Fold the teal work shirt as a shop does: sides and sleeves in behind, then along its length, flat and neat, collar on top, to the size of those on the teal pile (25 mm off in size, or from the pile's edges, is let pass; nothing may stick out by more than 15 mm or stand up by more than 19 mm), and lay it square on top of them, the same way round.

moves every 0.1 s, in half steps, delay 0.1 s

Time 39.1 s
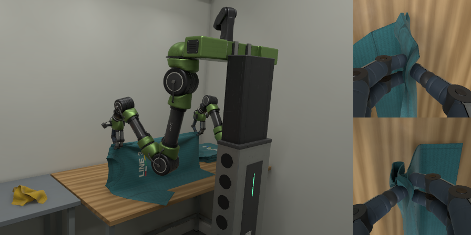C509 R540599721497600502574503432000t500488644i512505646m488504645e582603652 L427598618498600503439496579001t500505646i512487647m488486646e494603571

R492506507 L492506507498500499500
R491510511499500497500 L491508509
R488512512 L488512512
R486514516 L487514514498500499500
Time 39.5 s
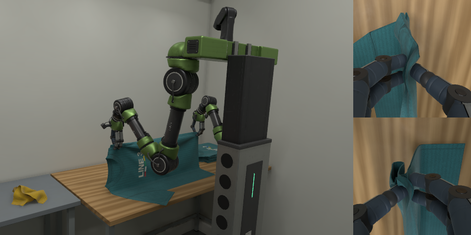C509 R539600723498600502574502432000t500488644i512505646m488504645e581602653 L426600619498600502439497579001t500505646i512487647m488486646e493602572

R484516517 L484518517
R482520520498500499500 L482520520499500497500
R479522521 L479522521
R478524525499500497500 L476524524498500499500
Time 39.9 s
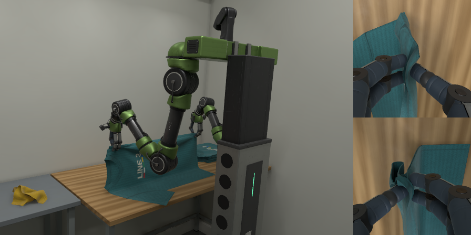C509 R536603726499600501574501433000t500488644i512505646m488504645e580602654 L423603622499600501439499579001t500505646i512487647m488486646e491602573

R477526527499500497500 L475526526498500499500
R477528527499500497500 L475528526496500498500
R475528526498500499500 L475528526
R475528526498500499500 L475528526
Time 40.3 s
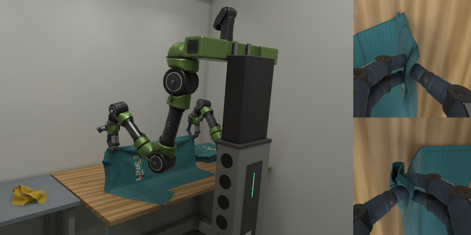C509 R532608730501600500574499433000t500488644i512505646m488504645e578602657 L419607626500600499439501579001t500505646i512487647m488486646e489601575

R475528526498500499500 L475530526498500499500
R477530527499500497500 L475530526
R477530527499500497500 L475530526498500499500
R477530527 L475530526498500499500
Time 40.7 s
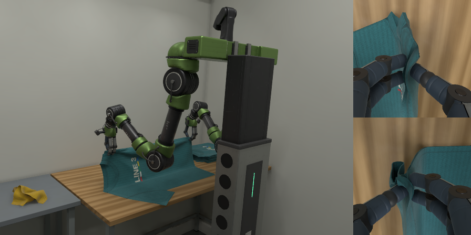C509 R528612735502600498574498433000t500488644i512505646m488504645e576601659 L415612631501600498439502579001t500505646i512486647m488486646e487601577

R475530526498500499500 L475530526
R475530526498500499500 L477530527498500499500
R475530526499500497500 L477530527499500497500
R475530526499500497500 L477530527499500497500
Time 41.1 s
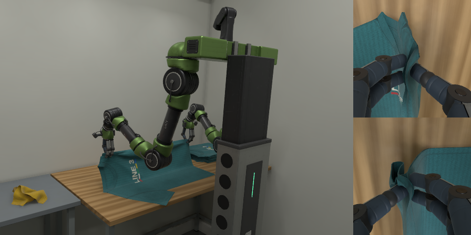C509 R524618739503600497574496433000t500488644i512505646m488504645e574600662 L411618636502600497439504579001t500505646i512486647m488486646e484600579

R477530527 L475530526
R477530527498500499500 L475530526498500499500
R477530527 L475530526498500499500
R477530527498502499500 L475530526496500498500
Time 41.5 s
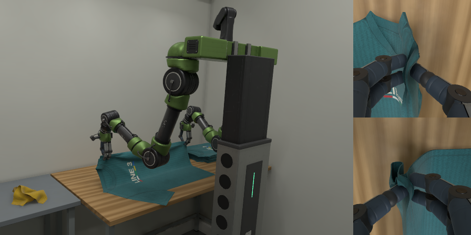C509 R520622743504600496574495433000t500488644i512505646m488504645e572599665 L407622640503600496439505579001t500505646i512486647m488486647e481599582

R477530527499500497500 L476530524
R475530526499500497500 L475530526
R476530524499500497500 L476530524498500499500
R475530526 L475530526498500499500
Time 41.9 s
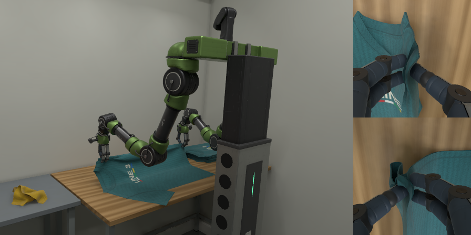C509 R517627747505600495574493433000t500488644i512505646m488504645e570597668 L403627644504600495439507579001t500505646i512486647m488486647e478597584

R475530526498500499500 L475528526
R475530526498500499500 L477530527498500499500
R477530527 L477528527
R477530527499500497500 L477530527498500499500
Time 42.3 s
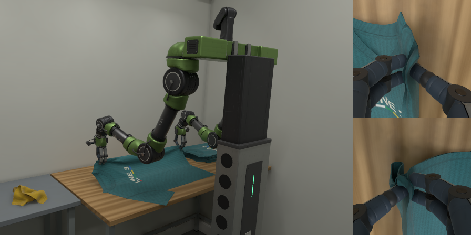C509 R513632752506600494574491433000t500488644i512505646m488504645e567595672 L400632648505600493439509579001t500505646i512486647m488486647e475595587

R477530527 L475530526
R475528526 L475530526
R475528526 L475530526
R475528526 L475528526500500500500
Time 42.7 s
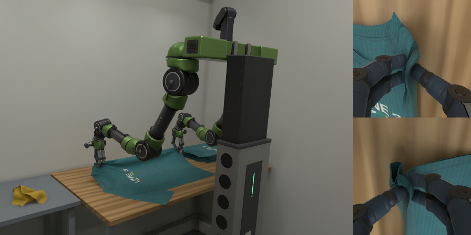C509 R509637756507600493574490433000t500488644i512505646m488504645e564593676 L396637652506600492439510579001t500505646i512486647m488486647e471593591

R477530527 L475528526
R477530527500500500500 L475528526
R477530527 L475530526500500500500
R475528526 L475528526
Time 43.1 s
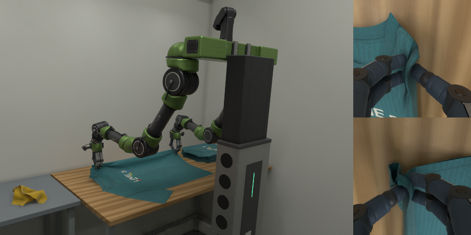C509 R505642760508599493573490433000t500488644i512505646m488504645e561590680 L392642657506600492439510579001t500505646i512486647m488486647e467590594

R475528526500500500500 L475528526
R475526526 L475526526500500500500
R475526526 L475526526
R477526527 L477526527
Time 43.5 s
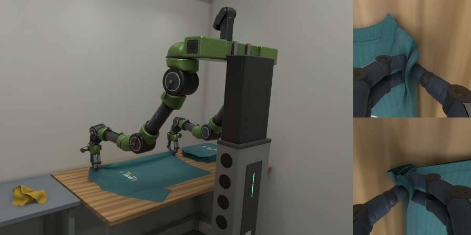C509 R501647765508599493573489433000t500488644i512505646m488504645e557586685 L388646661507599492439511579001t500505646i512486647m488486647e463586598

R478524525 L478524525
R478522523 L478522523
R479518521 L479518521
R483516519 L481516518
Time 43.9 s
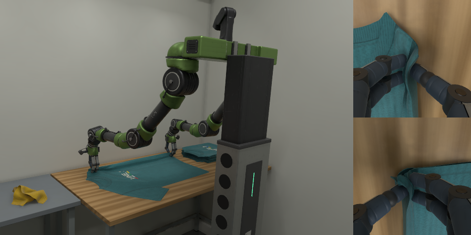C509 R497650769508599493574489433000t500488644i512505646m488504645e554581690 L384650665507599492439511579001t500505646i512486647m488486647e458581602

R486514516 L484514515
R490510513 L488510512
R491508511 L491508509
R494506508 L492506507
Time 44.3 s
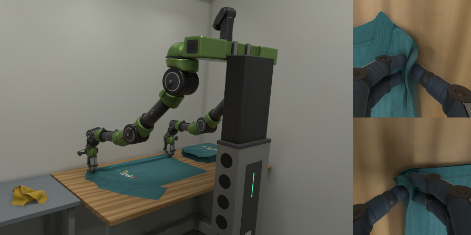C509 R495653771508599493573489433000t500488644i512505646m488504645e551577693 L382652668507599492439510579001t500505646i512486647m488486647e455577605

R496504505 L496504505
hold
L500500500
hold
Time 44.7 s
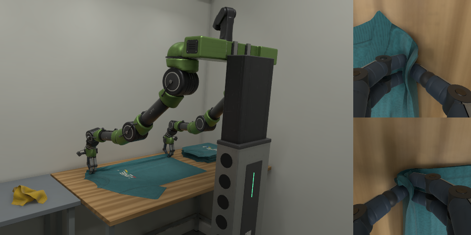C509 R494653772508599493573490433000t500488644i512505646m488504645e550576694 L381653669506599492439510579001t500505646i512486647m488486647e454575606

hold
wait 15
R500498500t500527484i500479488m500479488 L501498498t500469479i500525488m500525488
R499498502t500514492i500492494m500493495 L500498500t500484489i500513494m500512494
R498498504502500501500t500490500i500516500m500517501 L497496501502500501500t500514499i500491499m500491499
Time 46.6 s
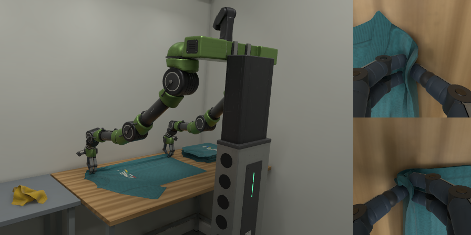C509 R494653772508599493573490433000t500488644i512505646m488505645e550575695 L381653669506599492439510579001t500505646i512486647m488486647e454575606

R498498504t500474502i500526502m500526502 L497496503503500503500t500533500i500477500m500477500
R497498503503500503500t500470503i500531502m500534502 L497496503t500535500i500473500m500474500
R497496503i500524501m500524501 L498498504503500503500t500526500i500480501m500480501
R497496503503500503500t500491500i500512500m500512500 L498496504504500502500t500510499i500492500m500492500
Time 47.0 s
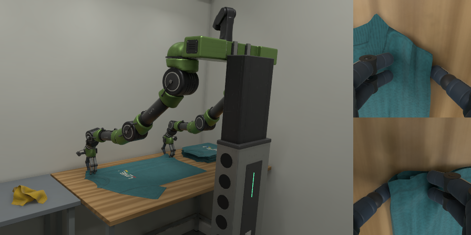C509 R493654773507600494574491433055t500462646i512534647m488534647e550575695 L380653670505600493439509579056t500537645i512464647m488464646e453574607

R497496503503500503500t500498500 L498496505504500502500t500502500
R497496503503500503500t500501500i500501500 L496496505504500502500
R497496503505500504500 L496496505503500503500
R496496505 L497496503505500504500
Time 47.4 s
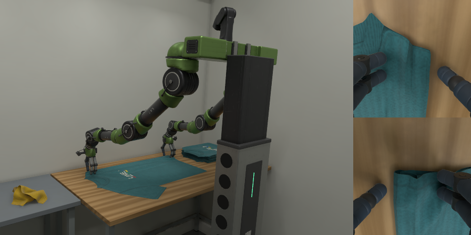C509 R492653774505600496574493433060t500461646i512538647m488538647e550575695 L379653671504600495439507579060t500540645i512462647m488462646e453574607

R496496505503500503500 L498496504
R497496503503500503500 L498496504
R497496503503500503500 L498496504504500502500
R497496503503500503500 L497496503503500503500
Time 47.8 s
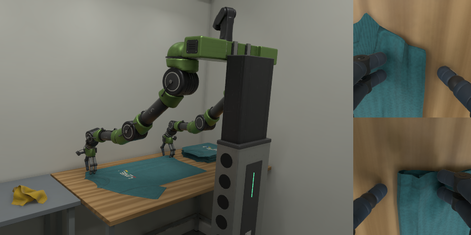C509 R491653775503600497574496433060t500461646i512538647m488538647e550575695 L378653672503600497439504579060t500539645i512462647m488462646e453574607

R496496505503500503500 L497496503505500504500
R496494505505500504500 L497496503
R497494503 L497496503505500502500
R497494503503500503500 L497496503
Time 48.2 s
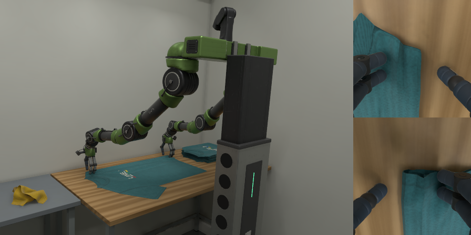C509 R490653776501600499574498433060t500461646i512538647m488538647e550575695 L377653672501600499439502579060t500539645i512462647m488462646e453574607

R497496503503500503500 L497496503504500502500
R497496503503500503500 L498494505503500503500
R497496503503500503500 L498494505505500504500
R497494503503500503500 L498494505
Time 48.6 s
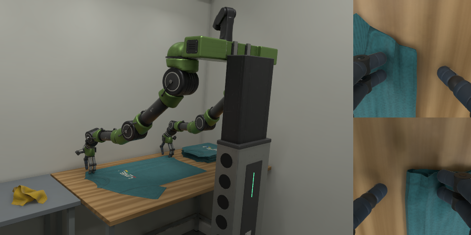C509 R489653777500600500574500433060t500461646i512538647m488538647e550575695 L376652674500600500439499579060t500539645i512462647m488462646e453574607

R497494503503500503500 L498496504505500504500
R497494503503500503500 L497496501
R499496502503500503500 L499496502
R500496500 L500496500
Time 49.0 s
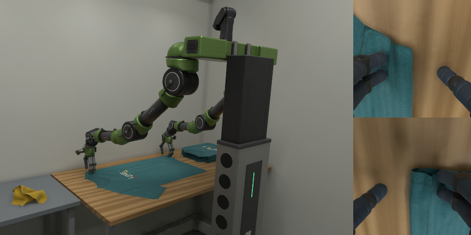C509 R489652778498600502574503433060t500461646i512538647m488538647e550575695 L376652674498600502439497579060t500539645i512462647m488462646e453574606

hold
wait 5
L503496497
hold
hold
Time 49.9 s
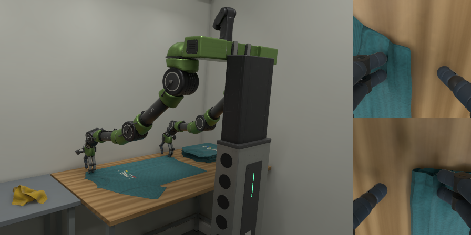C509 R489652778498600502574503433060t500461646i512538647m488538647e550575695 L376652674498600502439497579060t500539645i512462647m488462646e453575606

hold
R502494496t500496500i500504500m500504500 L503492497t500504500i500496500m500496500
R502488496t500495500i500505500m500505500 L503488497t500505500i500495500m500495500
R502480495 L504480495t500504500
R503472493 L506472496
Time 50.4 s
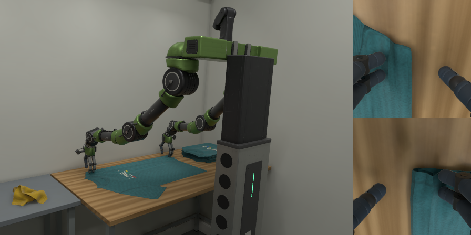C509 R488651778497600502574503433067t500457646i512541647m488541647e550576694 L376651674498600502439497579067t500543645i512458647m488458646e454575606

R505464489 L510464493m500499500
R508458486 L512458492
R512454483 L515454487
R515452481 L519452482
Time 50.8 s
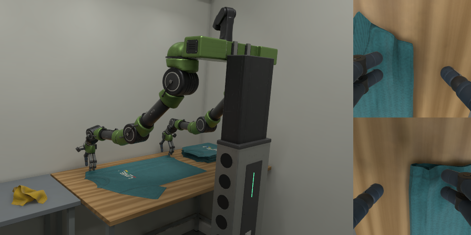C509 R489646777497600502574503433069t500456646i512543647m488542647e552579692 L377646674498600503439497579069t500544645i512457647m488457646e456578604

R523450473 L525450474
R531448466499500497500 L531448466499500497500
R539450458 L539452458
R544454452 L544456452
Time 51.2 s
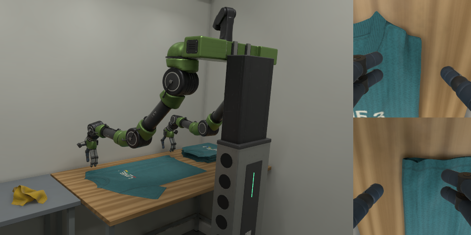C509 R492639773498600502574503433069t500456646i512543647m488542647e556584687 L380638670498600502439497579069t500544645i512457647m488457646e461584600

R547464449498500499500 L547464449498500499500
R547472449496500498500 L547472449498500499500
R547480449 L549480450
R547486449 L549484450
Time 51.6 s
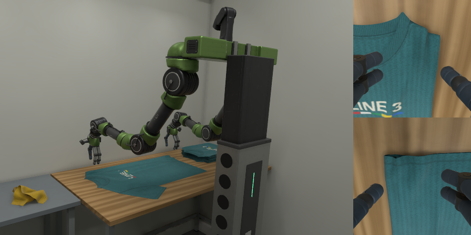C509 R499633765498600502574502433069t500456646i512543647m488542647e561590680 L387633662498600502439497579069t500544645i512457647m488457646e468590594

R548488447 L549488450498500499500
R551490446 L548490447
R551490446 L549492445
R551492446499500497500 L552492444499500497500
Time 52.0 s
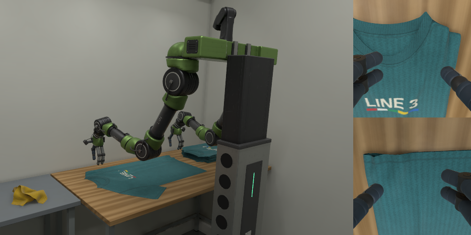C509 R506631757499600501574502433069t500456646i512543647m488542647e566595673 L394631655499600501439498579069t500544645i512457647m488457646e474595588

R552494444 L552492443
R552494444 L552494444
R552496444 L552496444498500499500
R552496444498500499500 L552496444
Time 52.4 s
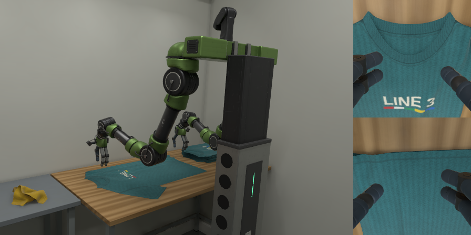C509 R515631748500600501574501433069t500456646i512543647m488542647e572599665 L403630645499600501439499579069t500544645i512457647m488457646e482599582

R552498444 L551498446498500499500
R551500446 L551500446
R548504447 L550504448
R547510449 L548510447
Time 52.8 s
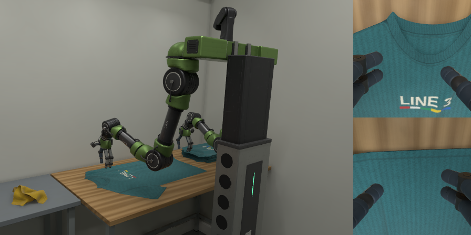C509 R522630741500600500574500433069t500456646i512543647m488542647e577601657 L410630638499600500439499579069t500544645i512457647m488457646e489601576

R547514451 L547514451
R543518454 L543518454
R539518458 L539520458
R534520463 L534520463
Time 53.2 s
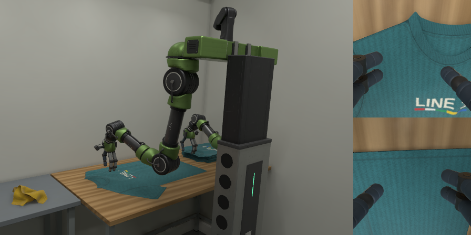C509 R528633733500600500574500433069t500456646i512543647m488542647e582603649 L417632630500600500439499579069t500544645i512457647m488457646e497603570

R530518468 L529518469
R525516474 L525514474
R518512480 L518510480
R514508484 L514508484
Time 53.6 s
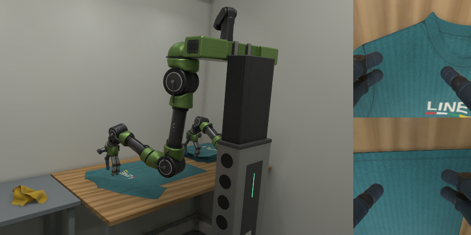C509 R533636729500600500574500433069t500456646i512543647m488542647e585604643 L421635626500600500439499579069t500544645i512457647m488457646e502604567

R509504491 L509506491
hold
hold
hold
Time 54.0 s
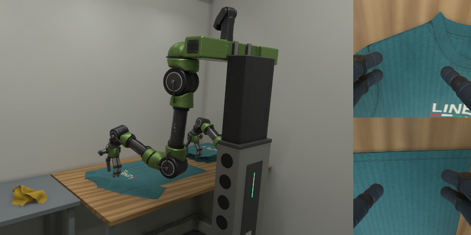C509 R534637727500600500574500433069t500456646i512543647m488542647e586604642 L422636624500600500439500579069t500544645i512457647m488457646e503604566

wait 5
R501502498 L501502498
R501504498 L501506498
R501510498 L503510499
R503514499 L503516499
R503520499 L505520498
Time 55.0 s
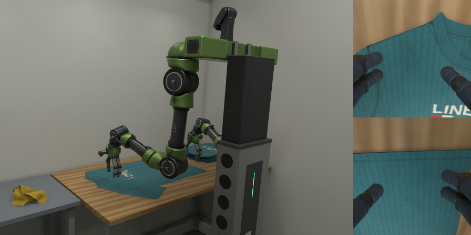C509 R534637727500600500574500433069t500456646i512543647m488542647e586604641 L422637624500600500439500579069t500544645i512457647m488457646e504604566

R505526498498500499500 L507526499
R503532497 L507532499
R503536499 L507536499500500500500
R503540499499500497500 L507540499
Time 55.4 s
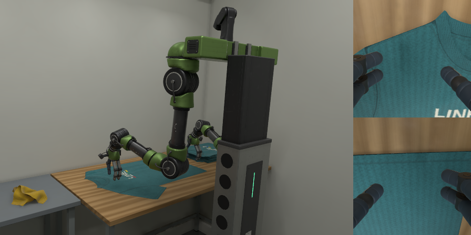C509 R534642727500600499574499433069t500456646i512543647m488542647e587604641 L423642624500600500439500579069t500544645i512457647m488457646e505604565

R504542500 L507542499
R505542498 L510544498
R505542498 L510542498
R503538497 L508538497498500499500
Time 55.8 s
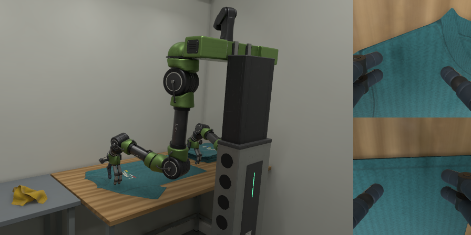C509 R535648727502600499574498433069t500456646i512543647m488542647e587604640 L424648624500600500439500579069t500544645i512457647m488457646e507604564

R503534499 L507534499
R503530499498500499500 L504528500
R503524499 L504524500
R503518499 L503518497
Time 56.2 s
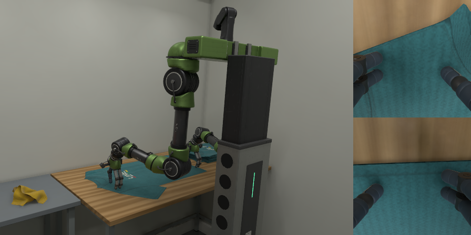C509 R535654727502600498574497433069t500456646i512543647m488542647e587604640 L425654624501600499439501579069t500544645i512457647m488457646e507604563

R503512499 L503512497
L503508497
hold
hold
